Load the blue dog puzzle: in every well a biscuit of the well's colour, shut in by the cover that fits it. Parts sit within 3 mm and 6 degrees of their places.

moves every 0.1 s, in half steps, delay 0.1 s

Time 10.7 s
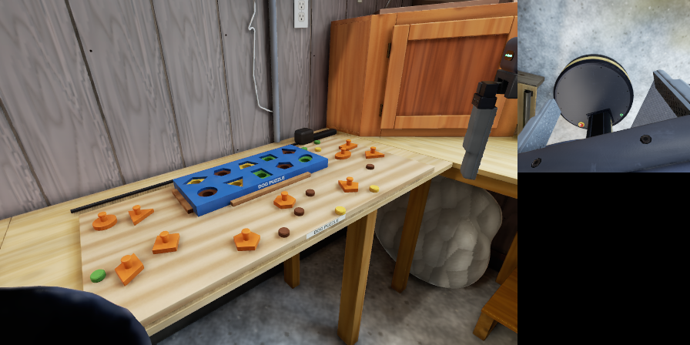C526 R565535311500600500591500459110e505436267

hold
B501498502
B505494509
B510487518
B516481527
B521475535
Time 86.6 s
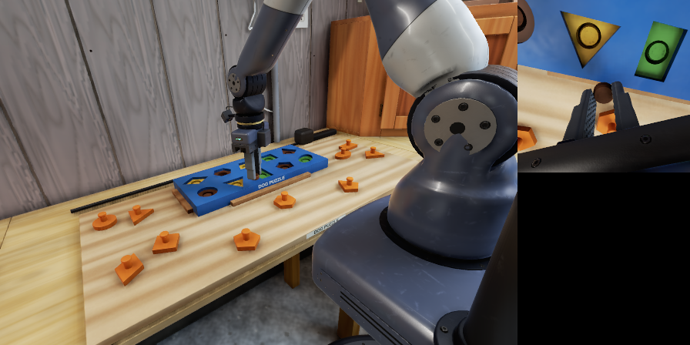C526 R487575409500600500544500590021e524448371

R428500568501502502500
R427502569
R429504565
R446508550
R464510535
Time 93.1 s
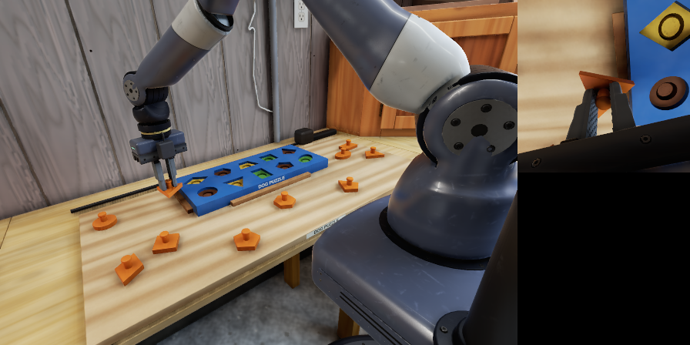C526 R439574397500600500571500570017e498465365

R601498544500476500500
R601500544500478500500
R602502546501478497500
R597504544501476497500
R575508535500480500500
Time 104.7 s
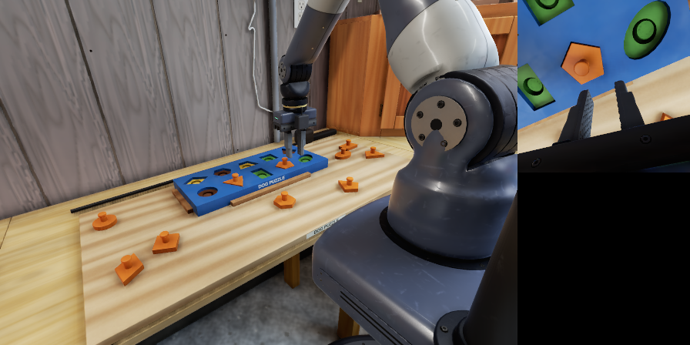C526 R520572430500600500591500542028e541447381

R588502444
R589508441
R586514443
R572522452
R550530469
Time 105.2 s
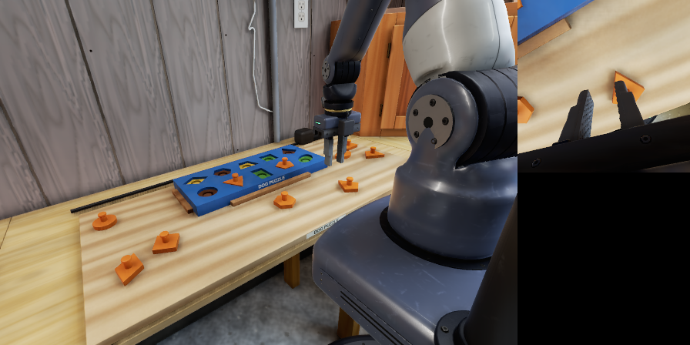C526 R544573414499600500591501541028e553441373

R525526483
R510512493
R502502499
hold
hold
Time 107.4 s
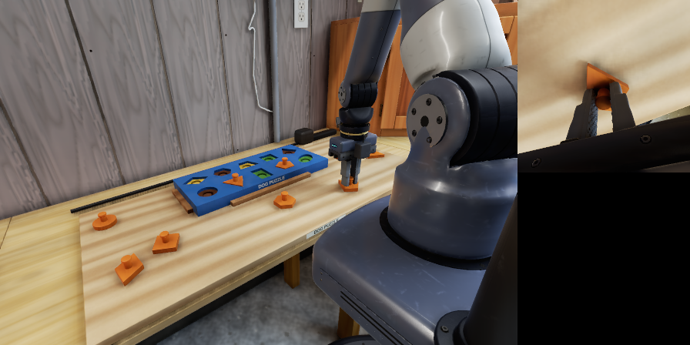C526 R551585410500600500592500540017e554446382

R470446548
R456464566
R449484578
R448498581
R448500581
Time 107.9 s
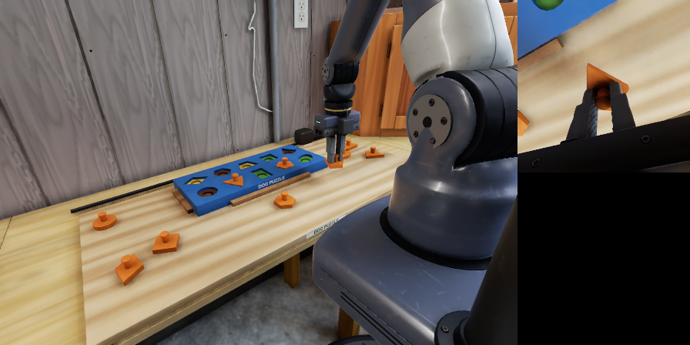C526 R542574424501600500592500540017e551444379

R448500581
R448500581501502502500
R448500581
R448502581
R449504582
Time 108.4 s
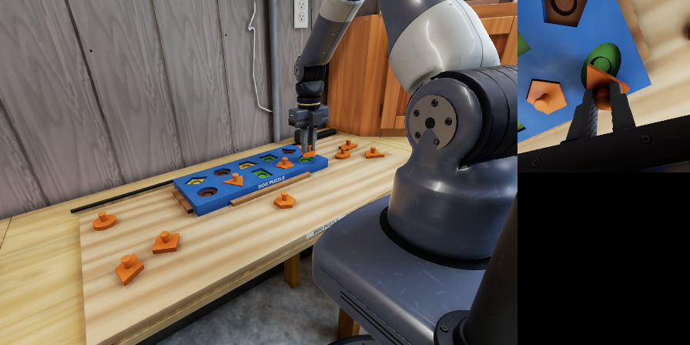C526 R528574446500600500592500539017e544453391

R452504576
R462508560
R473510542
R487508519
hold
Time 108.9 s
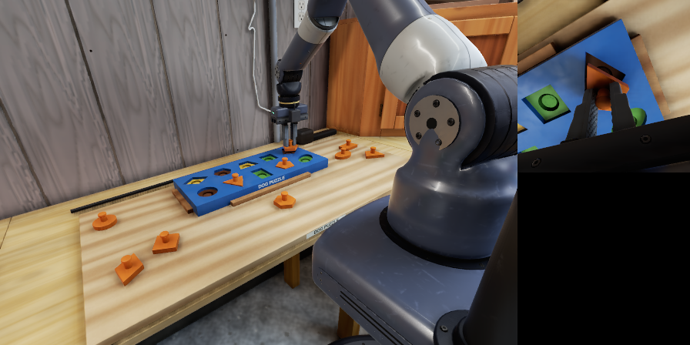C526 R516576465500600500592500539017e538466401

hold
hold
hold
R500502500
R501506502
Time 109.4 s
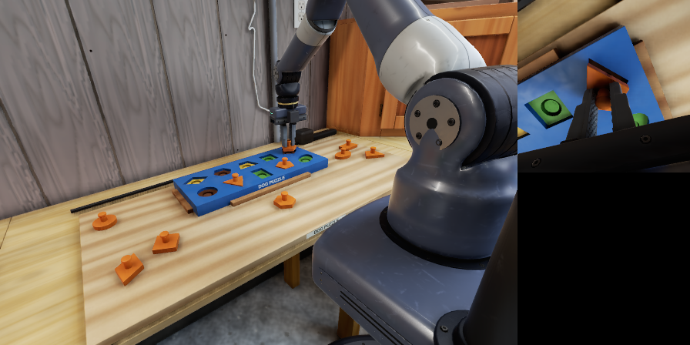C526 R516577466500600500592500539017e537466402

R502508499
R502508499
R502508499
R502508499
R501506497
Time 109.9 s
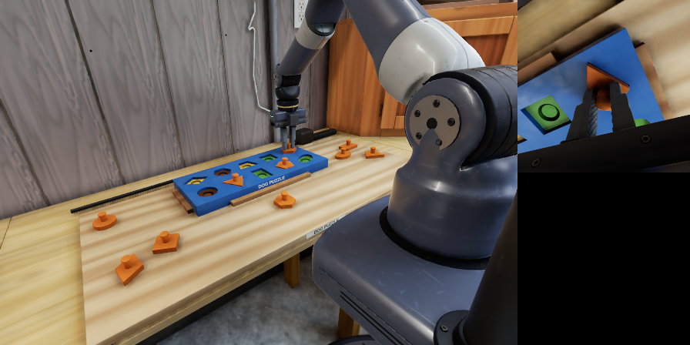C526 R516579466500600500592500539017e537468403

R501506497
hold
hold
hold
R502498499500500500511
hold
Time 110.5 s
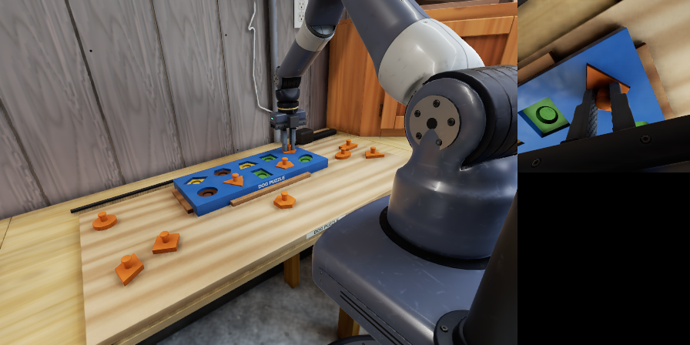C526 R516581466500600500592500539017e537468404

hold
hold
R499486498
R499464498
R521454507500506500500
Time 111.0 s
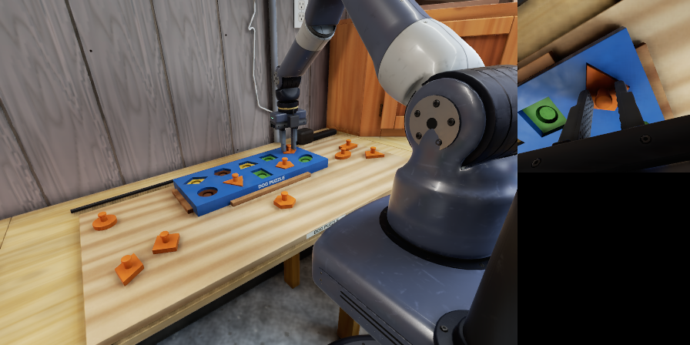C526 R516580466500600500592500539028e537468403

R561462520500516500500
R587476529500522500500
R598488533500524500500
R601494534500524500500
R598498533500522500500
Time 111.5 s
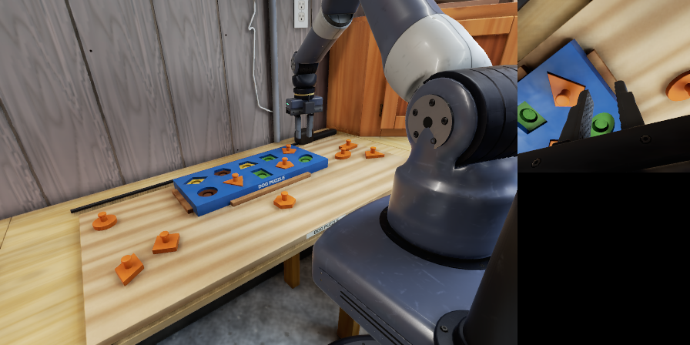C526 R532571472500600500597500525028e546465403

R599500535500524500500
R599504535500524500500
R598508533501524497500
R600516532501524497500
R582524527500522500500
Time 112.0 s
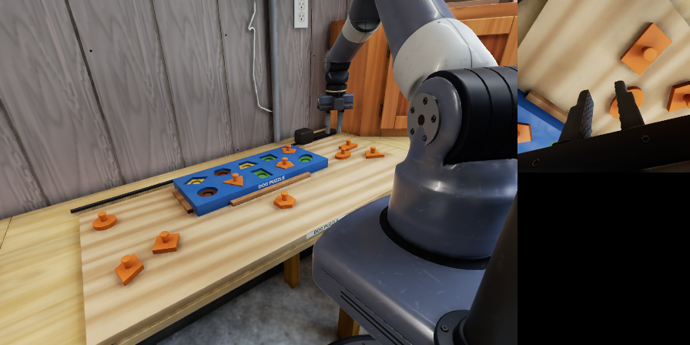C526 R560572481500600500600500503028e560470409

R553530517500518500500
R526524508502510499500
R510510502502504499500
hold
hold
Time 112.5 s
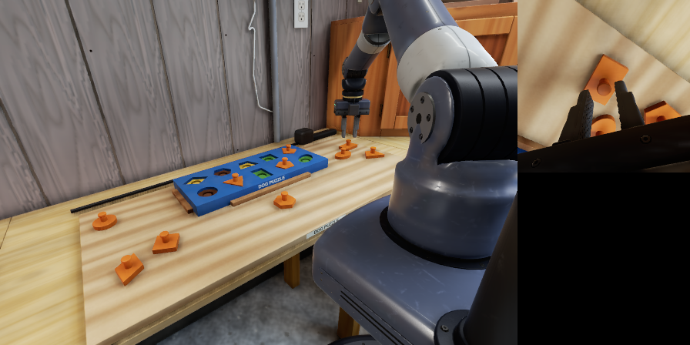C526 R573579485500600500599500489028e566476413

hold
hold
R501518497
R500536496
R501536497
R499526498
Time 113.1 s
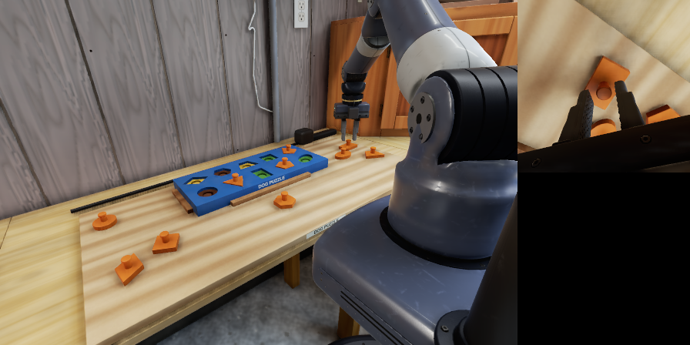C526 R573583485500600500599500489028e566478414

R499516498
R499508498
hold
hold
R501504497500500500486
hold
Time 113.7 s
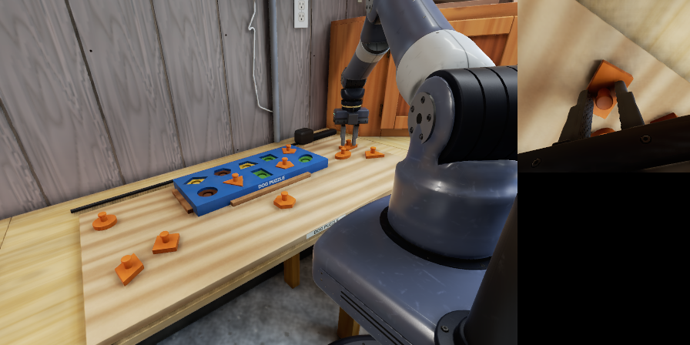C526 R573586485500600500599500489028e566480415

hold
hold
R499502498
R499484498500500500496
R496460497500498500500
R488434488500484500500
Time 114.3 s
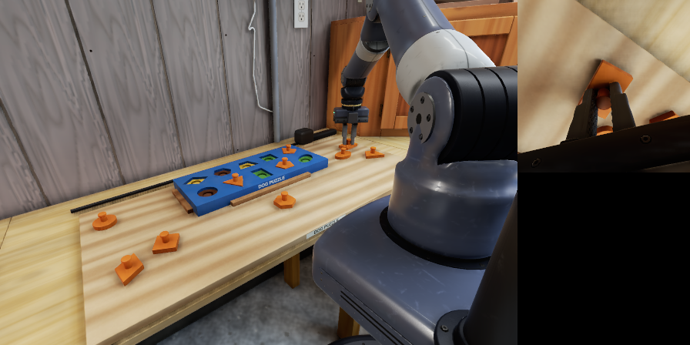C526 R573584485500600500599500489017e566479415

R473422475500470500500
R452436461500464500500
R438456450498464501500
R428476443498464501500
R425488441500462500500
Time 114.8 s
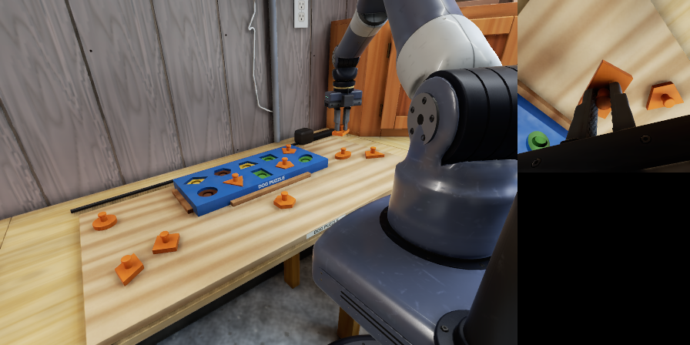C526 R561569476500600500598500518017e561466406

R425496441500462500500
R425498441500462500500
R428500442498464501500
R428498442499464503500
R424498439501464502500
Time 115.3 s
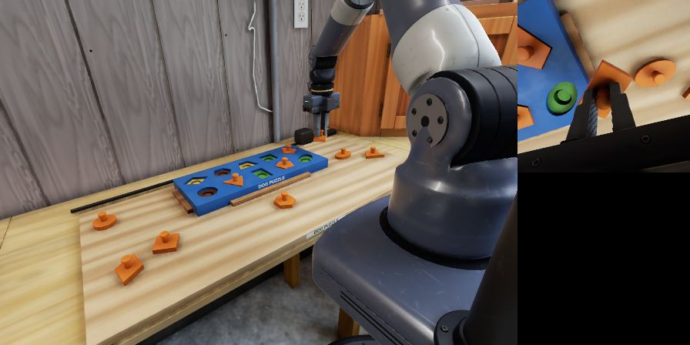C526 R540568460500600500586500552017e551457396

R427498440500464500500
R427500440500464500500
R428500442498464501500
R426498443498462501500
R425500441500462500500
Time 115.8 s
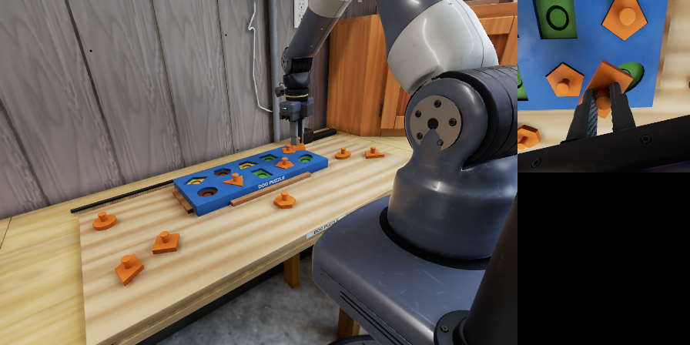C526 R519568445500600500562500578017e541452388

R428504442501464502500
R428506442499464503500
R428514443498464501500
R435524447500464500500
R452532461500470500500
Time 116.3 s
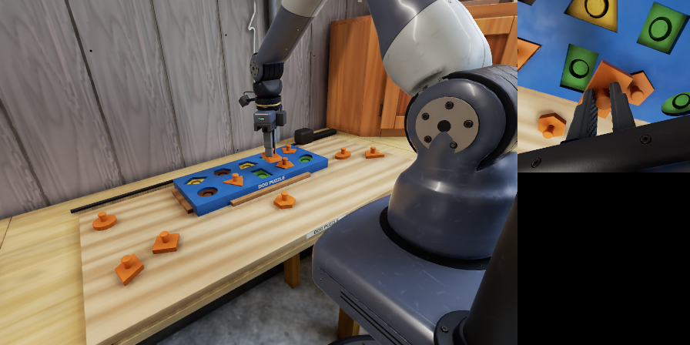C526 R498571429501600500531500595017e531450381

R473532477500478500500
R491520491499488503500
hold
R503498501500500500500
hold
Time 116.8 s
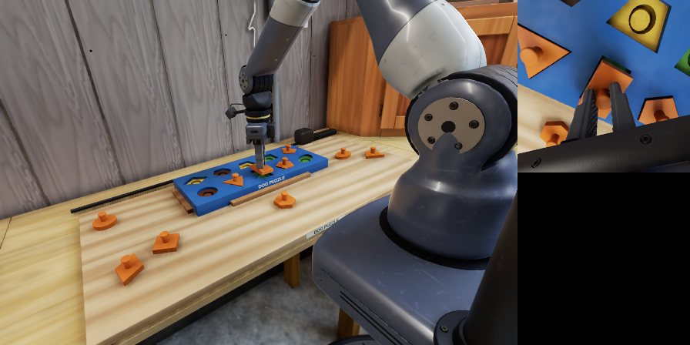C526 R493576425500600500518500598017e526453381

hold
R502500499
R500504500
R500508500
R500508500
R502508499
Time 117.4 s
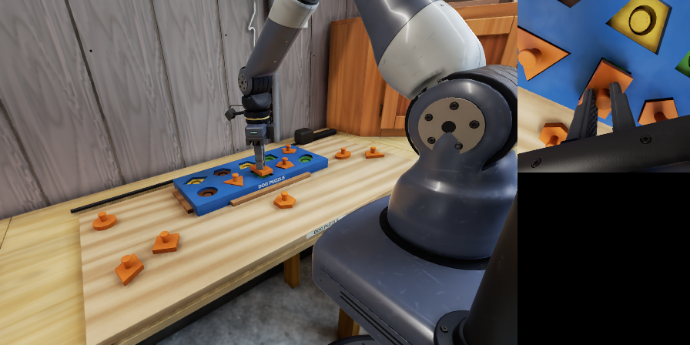C526 R493577425500600500518500598017e525454382

R502508499
R502508499500498500500
R502508499
R502508499
hold
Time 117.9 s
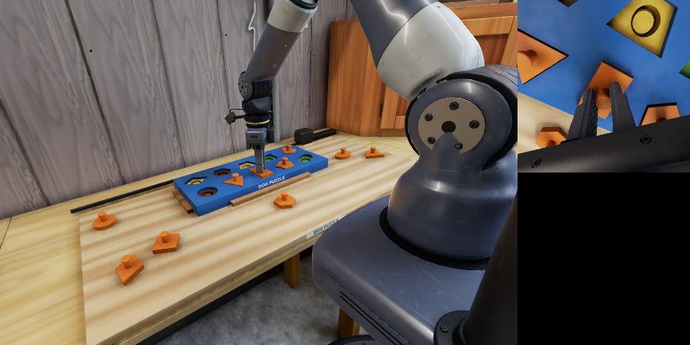C526 R493580425500600500517500599017e524455383

hold
hold
R502498499501500502511
hold
hold
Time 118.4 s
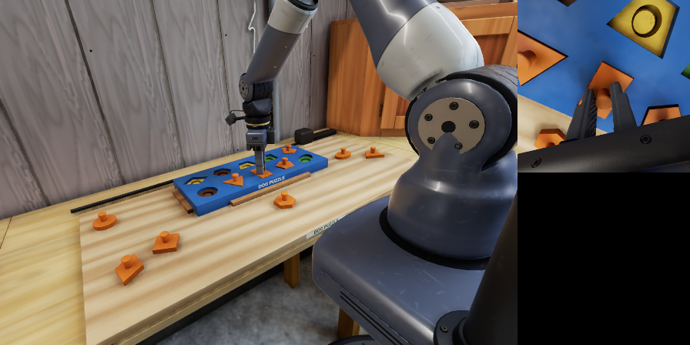C526 R493581425500600500517500599023e524455383

hold
R500488500
R502466499
R511454481500502500500
R525460450500506500500
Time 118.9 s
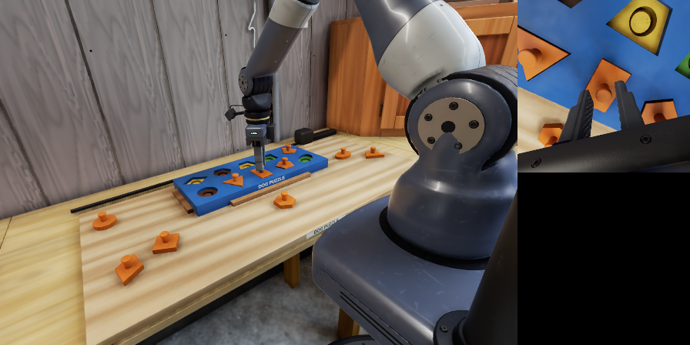C526 R493576425500600500517500599028e525453381

R535474425500508500500
R542488413500508500500
R543502410500508500500
R541514416499508498500
R536526427497506499500
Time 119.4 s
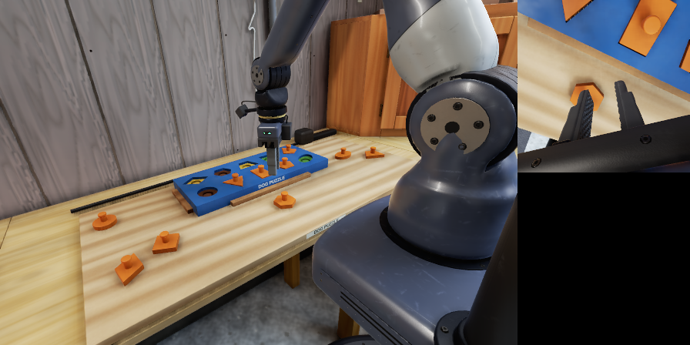C526 R501572406500600501524500597028e532443368

R524532453498504501500
R514528478500504500500
hold
R501502497
hold
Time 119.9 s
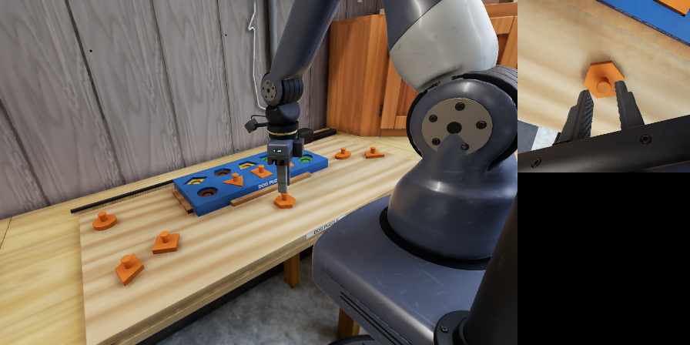C526 R507578395500600500528500596028e531443367

hold
R501518502
R501534502
R502534499
R502524499
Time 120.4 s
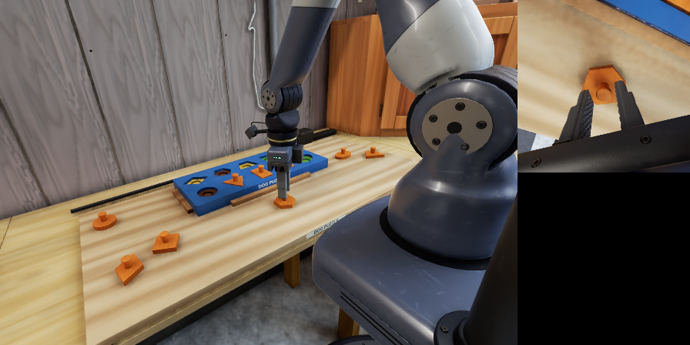C526 R507583395500600500528500596028e529446370

R502516499
R500508500
R500504500
hold
hold
R502500499500500500486
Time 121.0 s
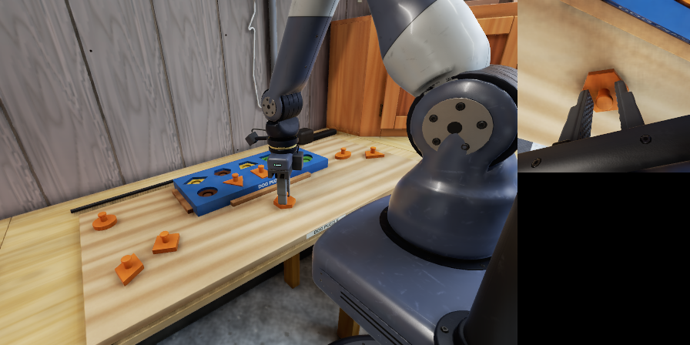C526 R507586395500600500528500596028e526448373

hold
hold
hold
R502488499
R500464500500500500496
